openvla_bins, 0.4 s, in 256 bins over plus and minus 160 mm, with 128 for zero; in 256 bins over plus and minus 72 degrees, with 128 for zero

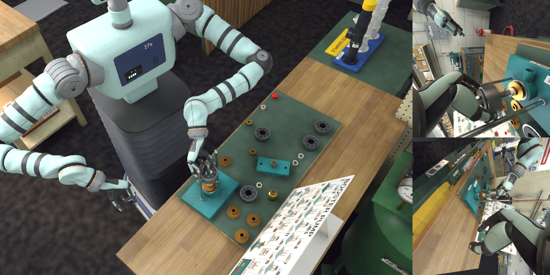R -241 210 1081, 29 89 34, 90 -37 21, 16, tips 12 20 104, 13 59 106, 5 36 62. L 2 110 1147, 58 75 31, 62 -65 43, 35, tips 13 -7 105, 13 -72 106, 5 -38 53. Base. Camera 1144, -5 -59 -80

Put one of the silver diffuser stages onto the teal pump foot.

128 128 128 128 128 128 49 128 128 128 128 128 128 128 128 128 130 153 163 128 128 128 64 128 128 128 128 128 128 128 128 128 128 128 128
